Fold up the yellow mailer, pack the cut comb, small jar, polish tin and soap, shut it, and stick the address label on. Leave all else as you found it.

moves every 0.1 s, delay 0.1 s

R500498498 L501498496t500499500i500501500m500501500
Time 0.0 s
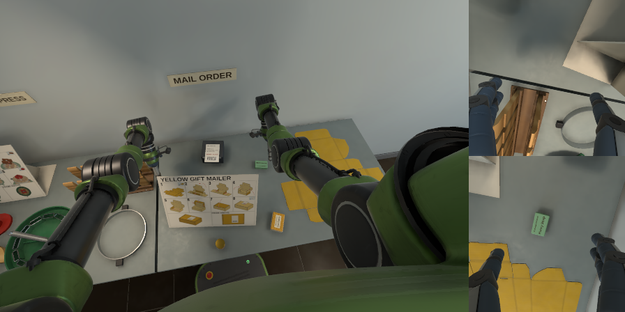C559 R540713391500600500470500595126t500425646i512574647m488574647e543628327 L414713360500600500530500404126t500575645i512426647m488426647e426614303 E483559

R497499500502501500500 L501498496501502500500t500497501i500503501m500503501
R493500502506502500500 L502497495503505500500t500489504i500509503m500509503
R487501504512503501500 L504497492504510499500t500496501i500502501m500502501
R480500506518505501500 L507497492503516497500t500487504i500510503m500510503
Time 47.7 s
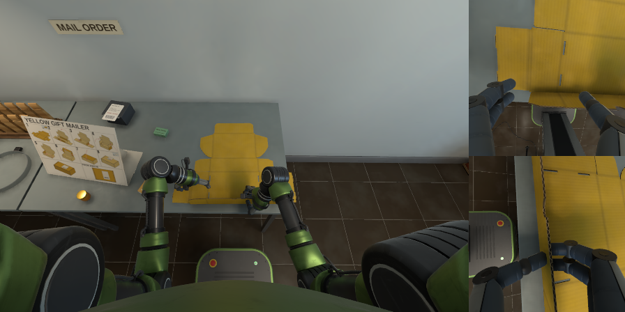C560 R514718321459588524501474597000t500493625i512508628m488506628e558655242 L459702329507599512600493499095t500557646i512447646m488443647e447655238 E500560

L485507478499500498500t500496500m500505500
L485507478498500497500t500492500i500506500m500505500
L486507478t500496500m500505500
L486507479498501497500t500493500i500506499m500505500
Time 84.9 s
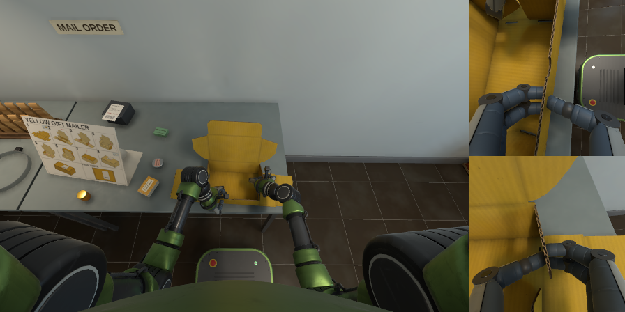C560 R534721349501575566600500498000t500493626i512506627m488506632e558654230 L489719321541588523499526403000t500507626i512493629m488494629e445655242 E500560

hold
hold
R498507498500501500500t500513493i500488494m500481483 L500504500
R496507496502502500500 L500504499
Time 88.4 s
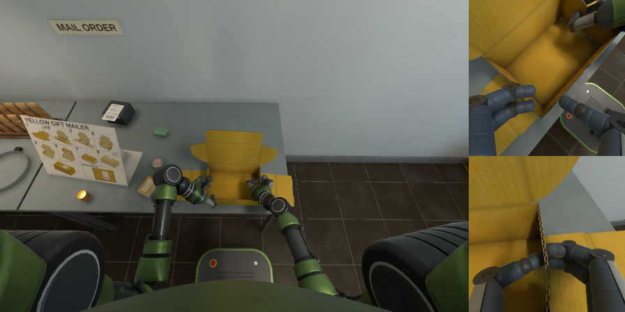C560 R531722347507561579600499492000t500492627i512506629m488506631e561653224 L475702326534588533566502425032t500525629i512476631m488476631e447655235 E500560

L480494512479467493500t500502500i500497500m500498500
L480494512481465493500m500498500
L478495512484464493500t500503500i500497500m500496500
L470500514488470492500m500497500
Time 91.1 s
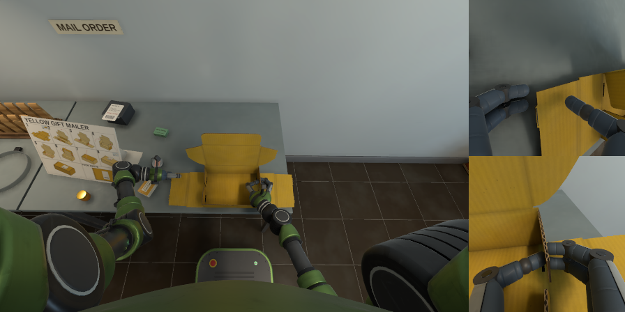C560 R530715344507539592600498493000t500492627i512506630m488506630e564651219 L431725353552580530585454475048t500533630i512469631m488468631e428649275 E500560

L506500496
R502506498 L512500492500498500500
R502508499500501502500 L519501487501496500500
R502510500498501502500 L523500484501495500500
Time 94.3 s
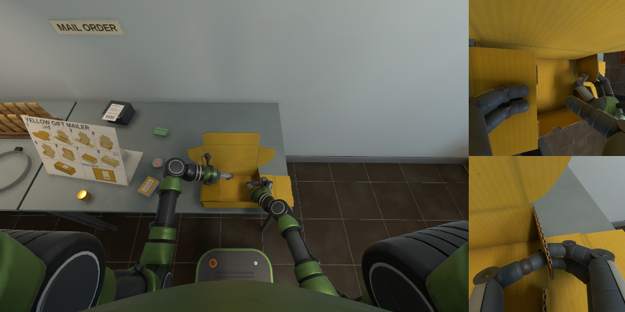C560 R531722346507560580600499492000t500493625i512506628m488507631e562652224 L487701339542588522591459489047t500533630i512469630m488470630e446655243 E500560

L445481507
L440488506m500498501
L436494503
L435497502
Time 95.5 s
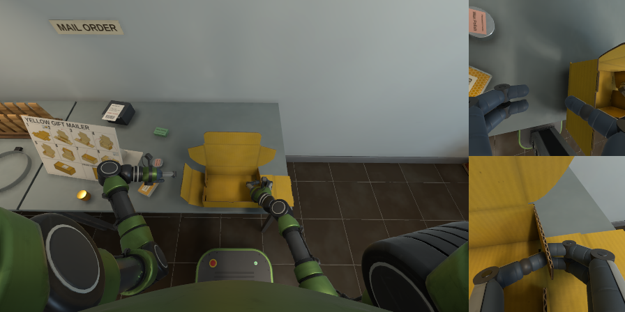C560 R531722346506560580600499493000t500493625i512506628m488507631e562652224 L431704341539587529592460495048t500533630i512469630m488468630e441655255 E500560

L502523501498504500500
L502510500499502501500
L501503500
hold
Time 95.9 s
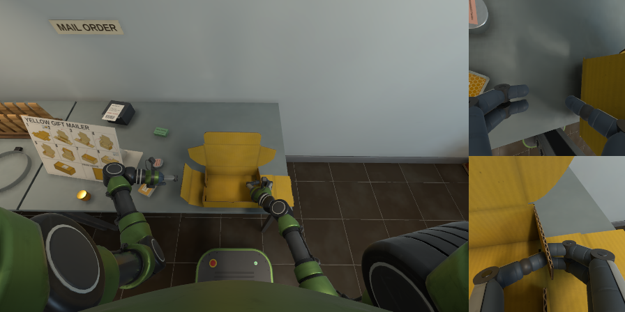C560 R531722346506560580600499493000t500493625i512506628m488507631e562652224 L430712341540588525591460492048t500533630i512469630m488468630e439654258 E500560

L501500501
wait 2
L500500502
L500500503
hold
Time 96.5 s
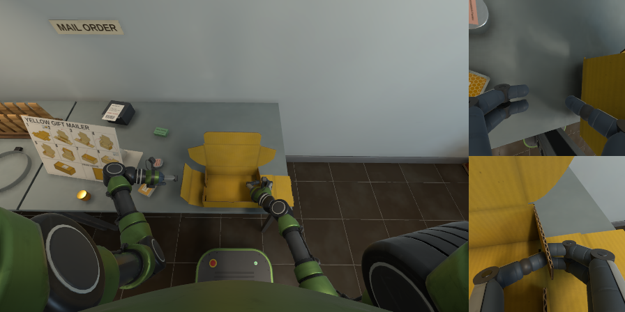C560 R531722346506560580600499493000t500493625i512506628m488507631e562652224 L430712341540588525592461492048t500533630i512469630m488468630e439654258 E500560

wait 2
R500506501
hold
R500506500
R500506499
hold
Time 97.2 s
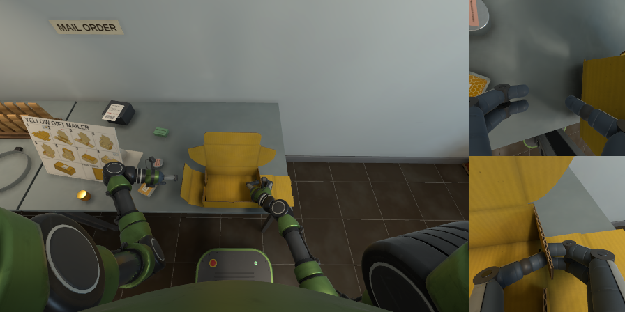C560 R531722346506560580600499493000t500493625i512506628m488507631e562652224 L430712342540588525592461492048t500533630i512469630m488468630e439654258 E500560

hold
L509499499
L518499499499501500500
L531498497499502499500
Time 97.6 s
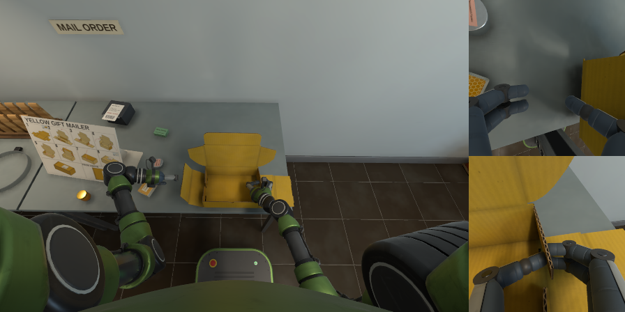C560 R531722345506560579600499492000t500493625i512506628m488507631e562652223 L432712342540588525592461492048t500533630i512469630m488468630e439654258 E500560

L540498497499502499500
L545497496499502499500
L547497496499502499500
L548498496
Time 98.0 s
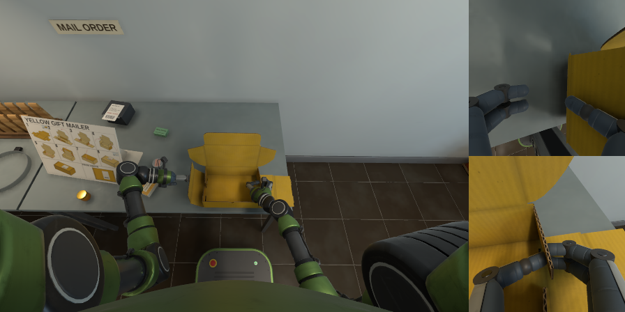C560 R531722345507560579600499492000t500493625i512506628m488507631e562652223 L447711340541588522591460490048t500533630i512469630m488468630e444655252 E500560

L547500497500502499500
L545502498
L542504499
L537508500
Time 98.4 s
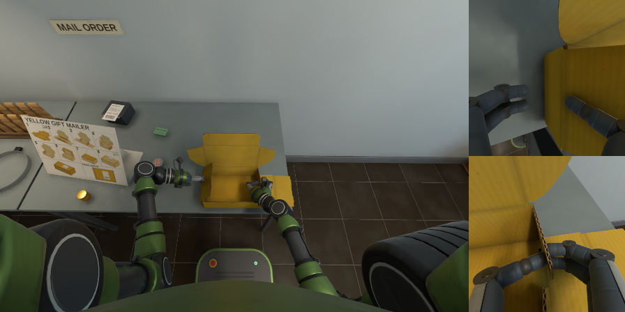C560 R531722345507560579600499492000t500493625i512506628m488507631e562652224 L461711339542588522591459489047t500532629i512469630m488468630e446655249 E500560

L532512499500500501500
R500506499502499501500 L525519499500499503500t500504502
R500507498 L517524499500498507500t500502501
R500507497501500501500 L509526500500497511500t500497500i500502500m500502500
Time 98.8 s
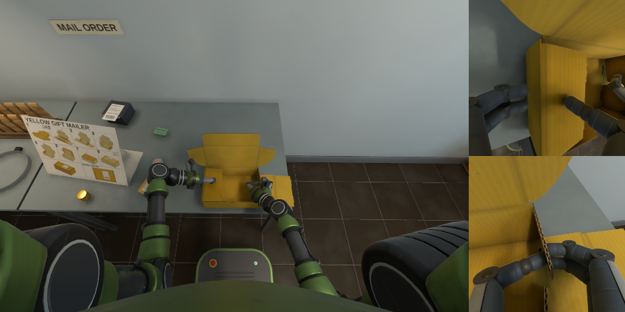C560 R531722345506561579600499493000t500493625i512506628m488507631e562652224 L472716339540589522592462490048t500533629i512469630m488468630e446655246 E500560

R499508496501500501500 L503525500500496515500t500495499i500503499m500503499
R499507496501500500500 L499521499501496517500t500495499
L498517499501496516500
L497514499501496515500t500497500i500502500m500502500
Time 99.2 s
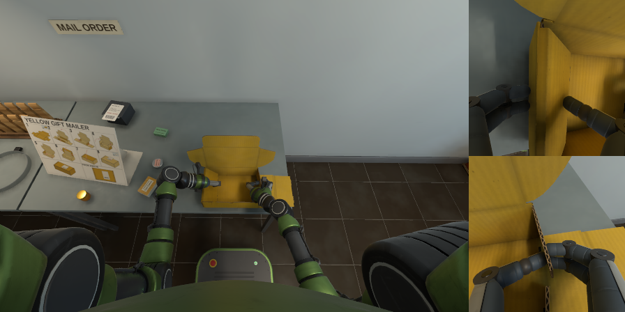C560 R531723345507562578600499492000t500493625i512506628m488508632e562652223 L472723339524594523597477493041t500529628i512471630m488471630e446655244 E500560

L497512499500497513500
L498510498500497512500i500502500m500502500
L498508498500498510500t500497500i500502500m500502500
Lt500497500i500503500m500503500
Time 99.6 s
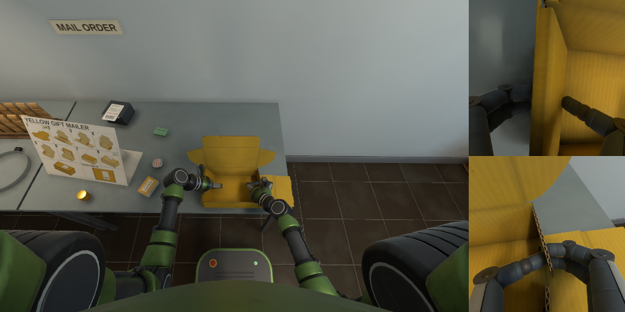C560 R531723345507562578600499492000t500493625i512506628m488508632e562652223 L471727338508597524600492497037t500527628i512473630m488473630e446655242 E500560

Lt500496500i500503500m500503500
Lt500496499i500504500m500503500
R500500500500500500500 L500500500t500495499i500504500m500504500
Lt500495498i500504499m500504499
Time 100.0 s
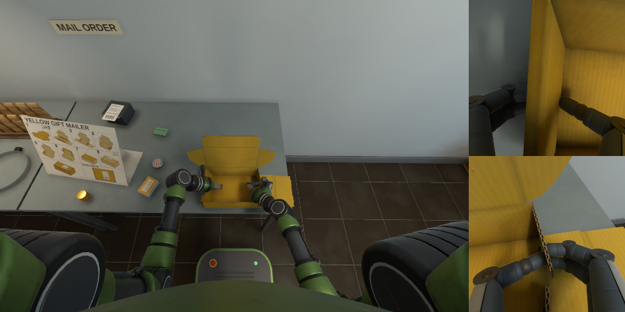C560 R531723345507562578600499492000t500493625i512506628m488508632e562652223 L470728338505597524600496498030t500523628i512476630m488476630e446655241 E500560

Lt500494498i500504499m500505499
Lt500494499i500505499m500505499
Lt500494499i500506499m500505499
Lm500505499
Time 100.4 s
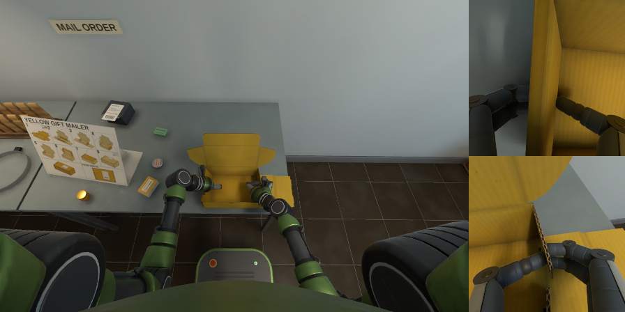C560 R531722345507562578600499492000t500493625i512506628m488507632e562652223 L470728338505597524600496498023t500519627i512479629m488479629e446655241 E500560

R500504497501500501500 L501498499500500498500t500499499i500502499m500502499
R500508496502500501500 L502496498500501495500t500501500i500501500m500501500
R500510495502500501500 L502497498500501497500t500502500i500499500m500499500
L501501497500499502500t500502501i500498501m500498501
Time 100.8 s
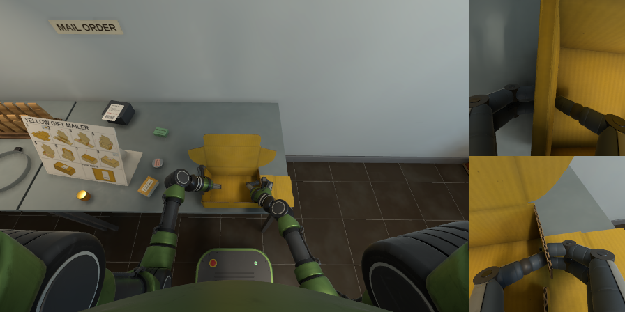C560 R531722345506561579600500492000t500493625i512506628m488507632e562652223 L470727338508597524600493497022t500519627i512479629m488479629e446655241 E500560

L499504497500498506500t500498500i500502500m500502500
L496504497500498507500t500493497i500507498m500506498
L495502498500499505500t500486493i500512495m500512495
L494500499t500486492i500511495m500511495
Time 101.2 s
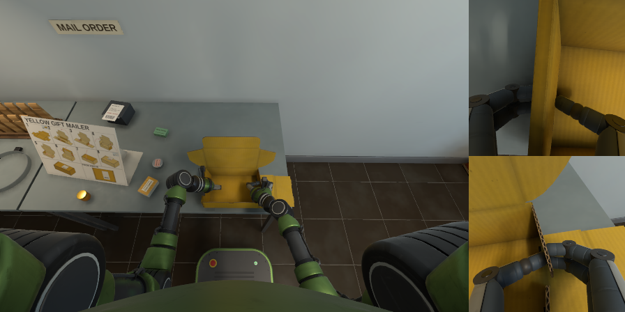C560 R531723345507563577600500492000t500493625i512506628m488508632e562652223 L470728337502597524600498499018t500517627i512481629m488481629e446655240 E500560

L495499499t500491495m500508497
L497498499t500495497i500506498m500506498
L498497500t500493496i500506498m500506498
L499496500t500492495i500506497m500506497
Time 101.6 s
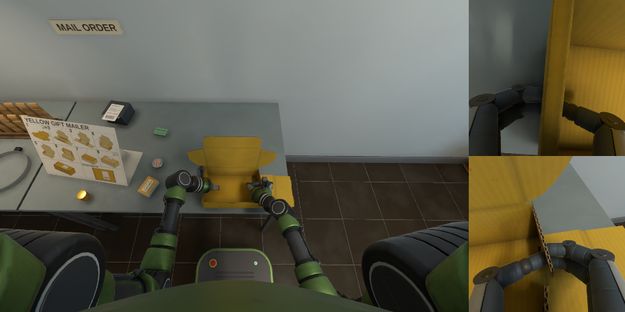C560 R531723344506563577600500492000t500493625i512506628m488508632e561652223 L468728337500597524600500499005t500510623i512488627m488488627e446655240 E500560

L499496500t500487494i500511496m500511496
L499496500
Lt500487493
L499497501t500485491i500513494m500513494
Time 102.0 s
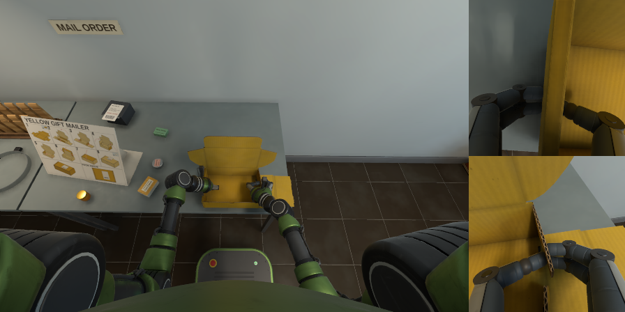C560 R531723344506563577600500492000t500493625i512506628m488507632e561652223 L468727337500597524600500499004t500510625i512489628m488488628e446655240 E500560

hold
Li500513493m500513493
L499499501i500513492m500513492
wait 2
L499500501504500500500
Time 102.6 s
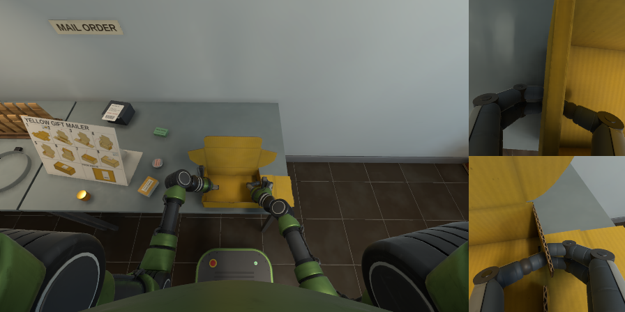C560 R531723345506563577600500492000t500493625i512506628m488507632e561652223 L468726337500597524600500499004t500510626i512489629m488489629e446655240 E500560

L499501501508500500500t500489494i500509495m500509495
L499502501515499501500t500492496i500507496m500507496
L499502500519499502500t500494498i500505497m500505497
L500503500521499502500t500495498m500504498
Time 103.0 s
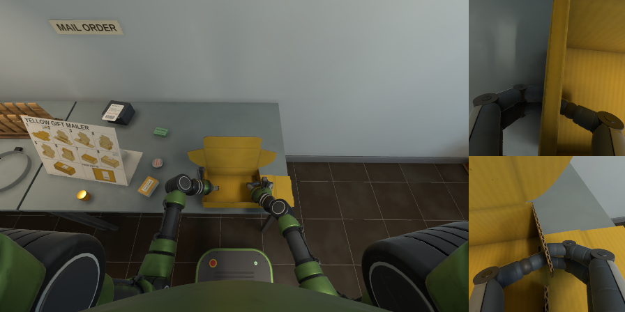C560 R531723345506563577600500492000t500493625i512506628m488508632e561652223 L468727337498594534600502500004t500510627i512489629m488489629e445655236 E500560

L500505500520499501500t500495498i500504497m500503498
L500508501517499501500t500496499i500503498m500503499
R499507497 L500509500513500501500t500497499i500502498m500502500
L500511499509500501500t500496498
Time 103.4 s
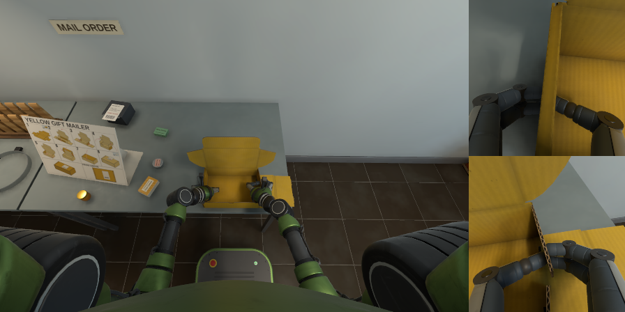C560 R531723345506563577600500492000t500493625i512506628m488508632e562652224 L468727339496585553600503502005t500511628i512488630m488488629e444653228 E500560

L499513498507500500500t500495497i500504498m500504499
Li500504499
L500513498
hold
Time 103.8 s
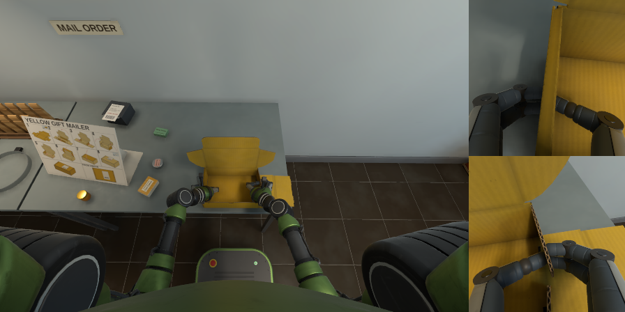C560 R531723345506563577600500492000t500493625i512506628m488508632e561652224 L467727339496585553600504502005t500511628i512489629m488489629e444653228 E500560

L500513498508501500500
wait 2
L501514498t500496498i500502499m500502499
L501515498t500496499i500501499m500501500
L501516498t500497499
L501518498i500501500m500501500
L500520498t500498499
L500522498i500501500
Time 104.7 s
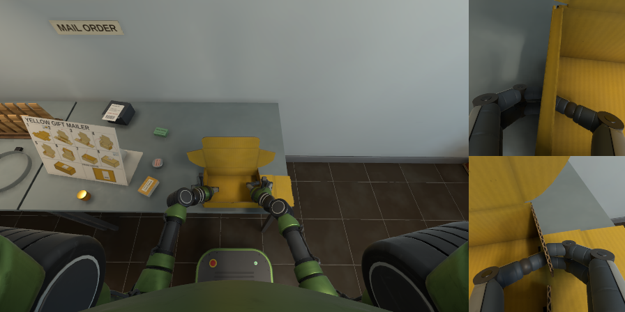C560 R531723345506563577600500492000t500493626i512506628m488508632e561652224 L467727339495585553600504503006t500511628i512489630m488489629e444653228 E500560

L500524498
L501526497t500498500m500500501
L501528497
L501528497
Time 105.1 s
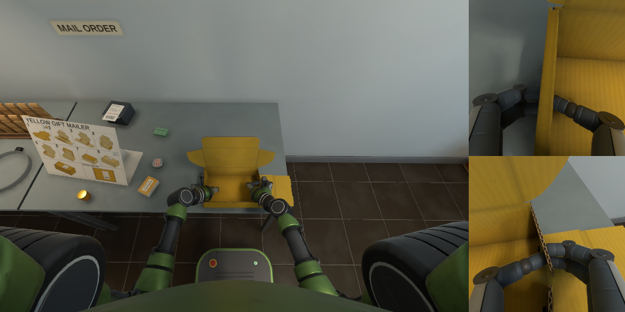C560 R531723346506563577600500492000t500493626i512505628m488508632e561652225 L467728340494584555600507500006t500512628i512488630m488489630e443653229 E500560

R499501503500500500500 L499502502500500500500m500500499
L499502502499499499500
hold
hold
